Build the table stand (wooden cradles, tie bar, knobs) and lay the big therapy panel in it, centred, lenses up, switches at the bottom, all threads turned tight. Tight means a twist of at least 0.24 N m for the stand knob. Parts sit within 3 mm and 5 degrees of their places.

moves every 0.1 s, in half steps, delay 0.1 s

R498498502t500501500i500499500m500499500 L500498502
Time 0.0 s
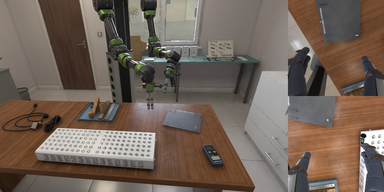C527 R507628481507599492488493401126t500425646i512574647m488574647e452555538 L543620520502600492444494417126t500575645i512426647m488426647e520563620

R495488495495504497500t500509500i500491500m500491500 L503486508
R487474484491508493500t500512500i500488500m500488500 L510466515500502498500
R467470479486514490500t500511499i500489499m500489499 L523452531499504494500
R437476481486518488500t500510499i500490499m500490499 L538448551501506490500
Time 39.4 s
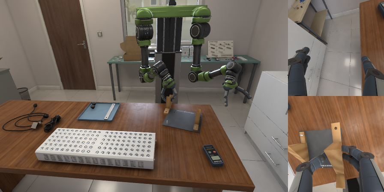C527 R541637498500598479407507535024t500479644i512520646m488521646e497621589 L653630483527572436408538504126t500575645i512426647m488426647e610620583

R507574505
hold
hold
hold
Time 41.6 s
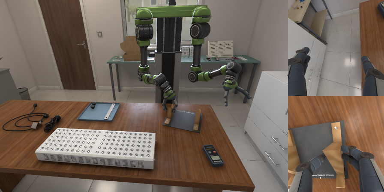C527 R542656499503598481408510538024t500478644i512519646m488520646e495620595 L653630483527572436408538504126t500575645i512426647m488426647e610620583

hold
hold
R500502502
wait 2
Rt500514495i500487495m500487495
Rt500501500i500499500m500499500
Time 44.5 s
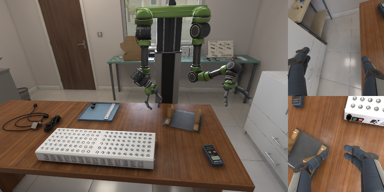C527 R509635474517590459404506474039t500471646i512528646m488528647e495619571 L653630483527572436408538504126t500575645i512426647m488426647e610620583

R391490389446464546500
R392494409450464556500
R395498431455462563500
R399500448463462568500
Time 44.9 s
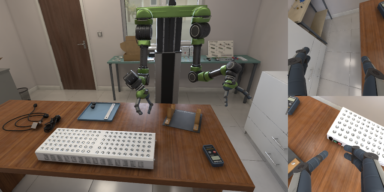C527 R494634458507579439412476460039t500471646i512528646m488528647e493618564 L653630483527572436408538504126t500575645i512426647m488426647e610620583

R404502464472458571500
R407500475478458574500
R411500485486456573500
R414502494493454574500
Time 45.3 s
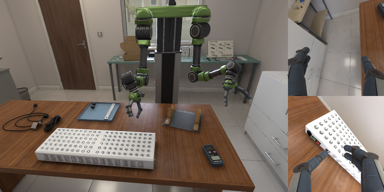C527 R478634452494568427439440449039t500471646i512528646m488528647e491617561 L653630483527572436408538504126t500575645i512426647m488426647e610620583

R418502504501454573500
R421504514506452572500
R423502523514452571500
R424504531522452570500
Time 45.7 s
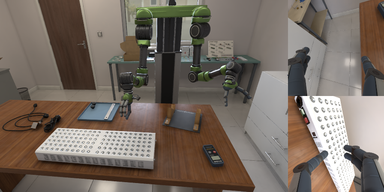C527 R465634452488563424481423439039t500471646i512528646m488528647e490617561 L653630483527572436408538504126t500575645i512426647m488426647e610620583

R425502539530454566500
R428504547536454564500
R429502557541454559500
R431502567547454556500
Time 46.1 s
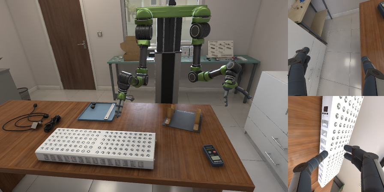C527 R453635457483569430525435429039t500471646i512528646m488528647e490617561 L653630483527572436408538504126t500575645i512426647m488426647e610620583

R433500579552456551500
R434500590558458548500
R439498606563458541500
R445498621567458533500
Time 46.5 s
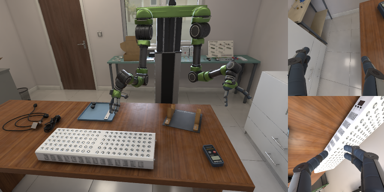C527 R440636472476583449561472426039t500471646i512528646m488528647e490617563 L653630483527572436408538504126t500575645i512426647m488426647e610620583

R456498640570458522500
R466502657568460512500
R480506669564460499500
R493512675558460485500
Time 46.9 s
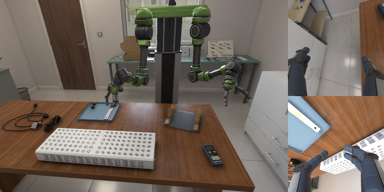C527 R434636496476594477578504438039t500471646i512528646m488528647e491619571 L653630483527572436408538504126t500575645i512426647m488426647e610620583

R505516673551458472500
R510520666543458465500
R491526647532452467500
R455532624519440479500
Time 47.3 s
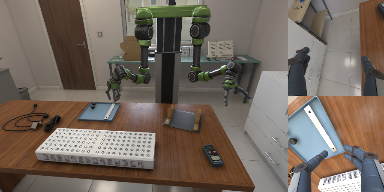C527 R434639523495600498591504459039t500471646i512528646m488528647e495620583 L653630483527572436408538504126t500575645i512426647m488426647e610620583

R431550595506438489500
R428574571502448498500
R446590546500466500500
R469590525
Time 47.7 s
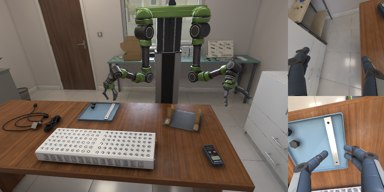C527 R425647535500600501599500486039t500471646i512528646m488528647e499621588 L653630483527572436408538504126t500575645i512426647m488426647e610620583

R487570510
R497542505
hold
hold
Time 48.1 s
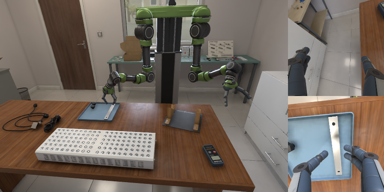C527 R422658537500600501600500491039t500471646i512528646m488528647e503620591 L653630483527572436408538504126t500575645i512426647m488426647e611620583

R500500502498500500500
hold
hold
hold
R500516500
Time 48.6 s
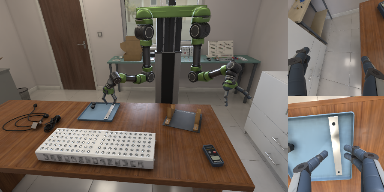C527 R422658537500600500600500491039t500471646i512528646m488528647e503620591 L653630483527572436408538504126t500575645i512426647m488426647e610620583

R498532498
R498546498500498500500
R498548498
R500544498
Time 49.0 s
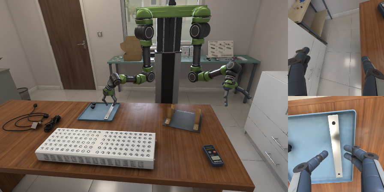C527 R422662537500600500600500491039t500471646i512528646m488528647e503620591 L653630483527572436408538504126t500575645i512426647m488426647e610620583

R500536500
R500530500
R500524502
R500516502
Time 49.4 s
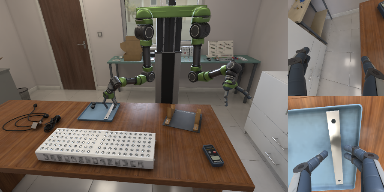C527 R422669536500600500600500492039t500471646i512528646m488528647e504620592 L653630483527572436408538504126t500575645i512426647m488426647e610620583

hold
hold
hold
Rt500504500i500496500m500495500
Rt500505500
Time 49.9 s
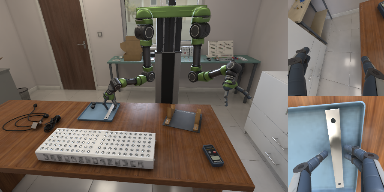C527 R422671536500600500600500492039t500471646i512528646m488527647e504620592 L653630483527572436408538504126t500575645i512426647m488426647e610620583

Rt500505500i500496500m500494500
Rt500505500i500496500m500494500
Rt500505500i500496500m500494500
Rt500505500i500496500m500494500
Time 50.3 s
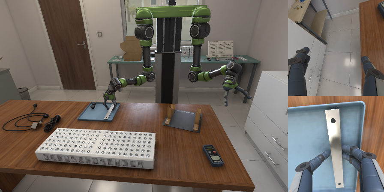C527 R422671536500600500600500492027t500478646i512523646m488521647e504620592 L653630483527572436408538504126t500575645i512426647m488426647e610620583

Rt500501500i500496501m500499500
Ri500496500
Rt500508498i500496499m500493498
Rt500521492i500488495m500484494
Rt500531485i500479491m500475490
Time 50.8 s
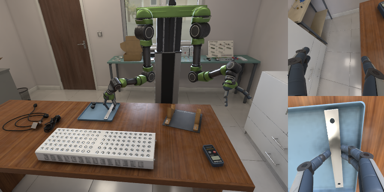C527 R422671536500600500600500492022t500480646i512520647m488519647e504620592 L653630483527572436408538504126t500575645i512426647m488426647e610620583

Rt500531482i500476489m500473488
Rt500524487i500480492m500477490
Rt500525486i500481492m500478490
Ri500480492m500477490
Rt500526485i500480491
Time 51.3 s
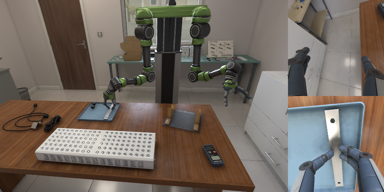C527 R422670536500600500600500492012t500486643i512515645m488515646e504620592 L653630483527572436408538504126t500575645i512426647m488426647e610620583

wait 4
R500504502
R500496502
R500484502
R500468502
R500450502
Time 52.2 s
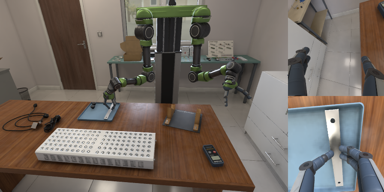C527 R422669536500600500600500492012t500486643i512516645m488515646e504620592 L653630483527572436408538504126t500575645i512426647m488426647e610621583

R502422500
R508398499500498500500
R525374488500494500500 L500500502
R547364477500488500500
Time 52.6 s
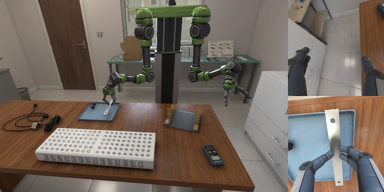C527 R423654536500600500600500493012t500486643i512516645m488515646e502620591 L653630483527572436408538504126t500575645i512426647m488426647e610620583

R583382458500478500500
R613410443500470500500
R638446431500462500500
R651472425500458500500
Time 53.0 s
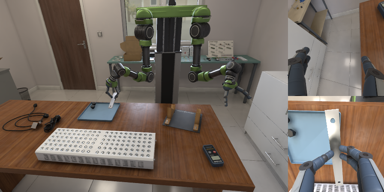C527 R435639529499600500600501504012t500487643i512516645m488515646e501620591 L652630483527572436408538504126t500575645i512426647m488426647e610620583

R658488422498454500500
R660496420498452500500
R660500420498452500500
R660502420498452500500
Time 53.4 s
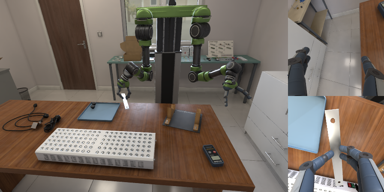C527 R460637517497600500596502528012t500487643i512516645m488515646e501620595 L653630483527572436408538504126t500575645i512426647m488426647e610620583

R662502420498452500500
R662500420498450500500
R662500420498450500500
R662500420498450498500
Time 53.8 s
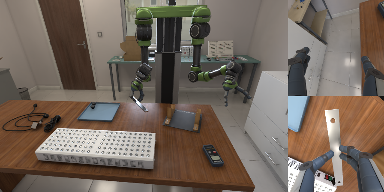C527 R488637502496600499583504555012t500487643i512516645m488515646e498621590 L653630483527572436408538504126t500575645i512426647m488426647e610620583

R662500420498452498500
R662498420498452498500
R660498420498452500500
R660500420498450500500
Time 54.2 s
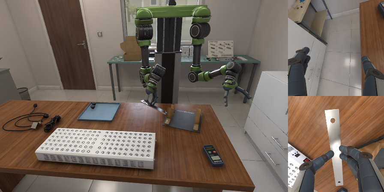C527 R513637490496600497566504575012t500487643i512516645m488515646e501620577 L653630483527572436408538504126t500575645i512426647m488426647e610620583

R656504421498452500500
R652510423498456498500
R643530429498464498500
R628554437498470498500
